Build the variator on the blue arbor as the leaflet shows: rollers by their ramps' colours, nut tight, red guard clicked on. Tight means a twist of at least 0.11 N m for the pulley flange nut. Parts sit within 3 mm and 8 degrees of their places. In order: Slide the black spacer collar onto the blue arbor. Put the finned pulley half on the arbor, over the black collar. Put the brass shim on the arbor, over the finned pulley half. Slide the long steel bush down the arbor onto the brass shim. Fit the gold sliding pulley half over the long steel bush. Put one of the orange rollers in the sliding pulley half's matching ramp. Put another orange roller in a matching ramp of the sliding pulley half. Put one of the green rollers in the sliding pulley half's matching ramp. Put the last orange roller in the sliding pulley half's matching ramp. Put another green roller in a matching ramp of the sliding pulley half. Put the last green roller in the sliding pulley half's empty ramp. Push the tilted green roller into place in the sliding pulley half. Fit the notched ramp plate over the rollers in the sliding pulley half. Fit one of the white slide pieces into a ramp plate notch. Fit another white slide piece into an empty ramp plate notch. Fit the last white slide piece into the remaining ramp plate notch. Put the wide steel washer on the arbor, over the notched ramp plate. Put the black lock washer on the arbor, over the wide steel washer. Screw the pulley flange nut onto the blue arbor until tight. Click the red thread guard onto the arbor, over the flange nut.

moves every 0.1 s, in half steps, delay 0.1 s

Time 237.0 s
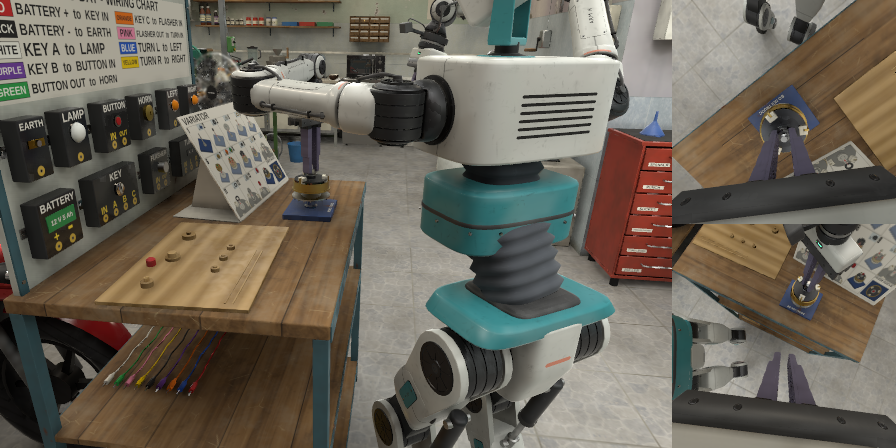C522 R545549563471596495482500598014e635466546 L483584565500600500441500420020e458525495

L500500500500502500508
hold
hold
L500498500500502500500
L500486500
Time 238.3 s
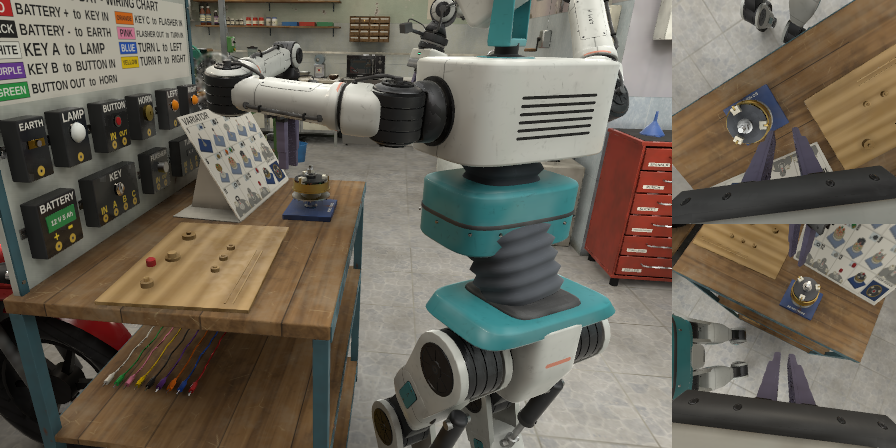C522 R545549563471596495482500598014e635467546 L468578547500600501453501412032e449524475

L430522418498458500500
L428524418500454500500
L428524420500454500500e496504413
L430524420498454500500
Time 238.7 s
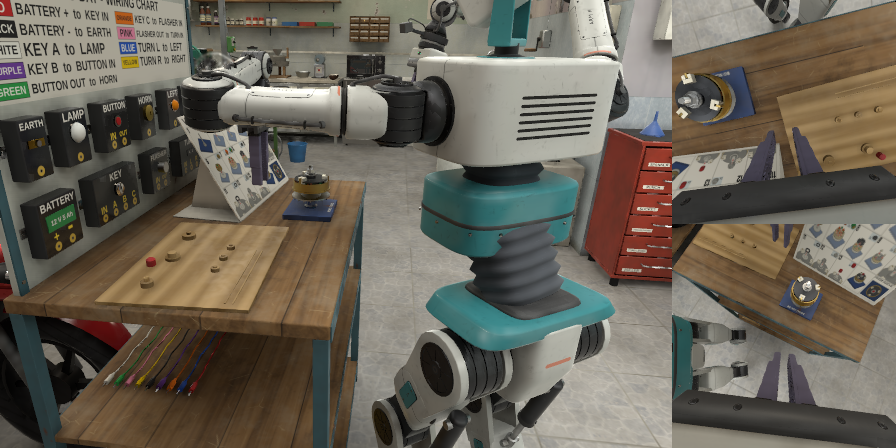C522 R545549563471596495482500598014e635467546 L452583529500600501484501401032e445527455

L430524418498452500500
L430524418498452500500
L428522418500452500500
L428522418500454500500
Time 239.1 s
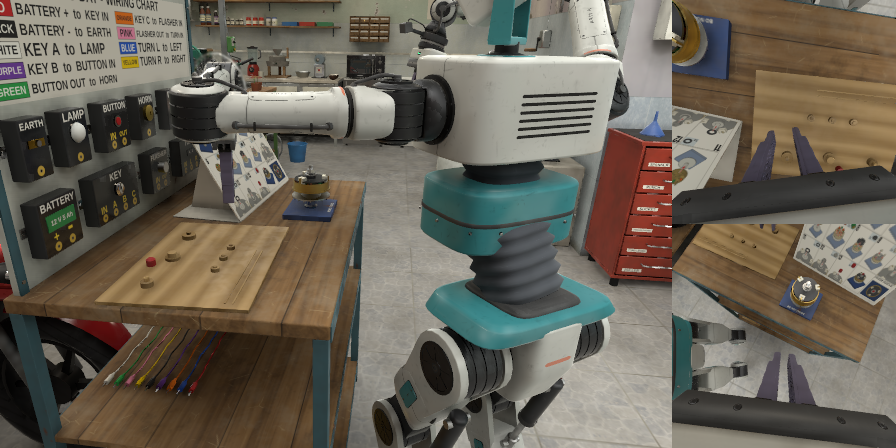C522 R545549563471596495482500598014e635466546 L436588511500600500520500402032e446528437

L428524418498458500500
L428524420498460500500
L431522421500464500500
L438522426500470500500
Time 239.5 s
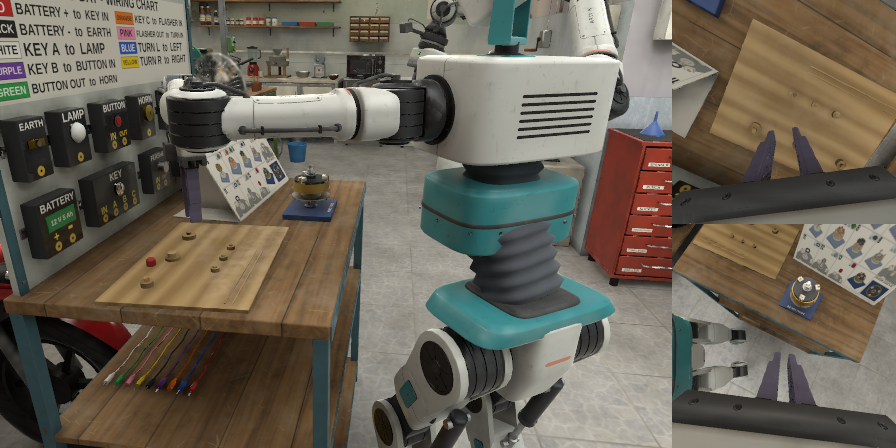C522 R545549563471596495482500598014e635466546 L420594493500600500551500414032e449529424

L444522435498476502500
L450524444498484502500
L458526452500490500500
L475528471500494500500
